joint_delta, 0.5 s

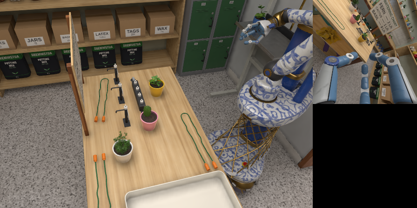R joints 100 -30 -28 140 49 89 -47, 119 -202 320, 86 -31 -41, -17 -92 36, 31, tips 0 -29 147, 19 10 147, -19 10 147. Torso joints 494. Base. Camera 1213 399 953, -45 -53 -71, -79 61 5

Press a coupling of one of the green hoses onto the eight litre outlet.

R499501502500501498500501t500499500i500500500m500500500 B540429451
